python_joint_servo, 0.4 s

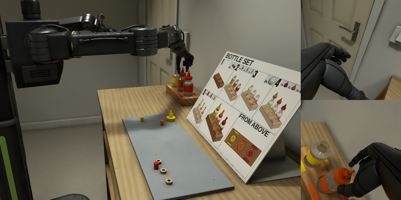R joints 92 26 -92 71 71 -58 37, 678 -87 139, 1 1 -100, 96 27 1, 27, tips 13 12 105, 13 66 106, 6 37 56, -8 35 49, -19 34 45. L joints 107 90 -97 126 -124 50 -68, 523 331 254, 55 -57 -61, -72 -70 0, 81, tips 13 10 103, 18 -89 104, 3 -90 105, -11 -90 102, -24 -88 86. Torso joints 695. Base. Camera 3 -1088 406, 42 85 -33, 89 -45 0
right.servo_j([1.611, 0.445, -1.602, 1.247, 1.238, -1.009, 0.639])
right.gripper.move(0.027)
right.move_thumb(0.013, 0.012, 0.105)
right.move_index(0.013, 0.066, 0.106)
right.move_middle(0.006, 0.037, 0.056)
right.move_ring(-0.008, 0.035, 0.049)
right.move_little(-0.019, 0.034, 0.045)
left.servo_j([1.869, 1.568, -1.695, 2.201, -2.170, 0.870, -1.186])
left.gripper.move(0.081)
left.move_thumb(0.013, 0.010, 0.103)
left.move_index(0.018, -0.089, 0.104)
left.move_middle(0.003, -0.090, 0.105)
left.move_ring(-0.011, -0.090, 0.102)
left.move_little(-0.024, -0.088, 0.086)
torso.move(0.695)
base.move(0.000, 0.000, 0.000)

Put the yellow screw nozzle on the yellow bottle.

right.servo_j([1.696, 0.631, -1.564, 1.441, 1.363, -1.067, 0.501])
right.gripper.move(0.029)
right.move_thumb(0.013, 0.010, 0.105)
right.move_index(0.013, 0.068, 0.106)
right.move_middle(0.006, 0.037, 0.062)
right.move_ring(-0.008, 0.034, 0.054)
right.move_little(-0.018, 0.034, 0.049)
left.servo_j([1.871, 1.566, -1.693, 2.203, -2.169, 0.874, -1.186])
torso.move(0.694)
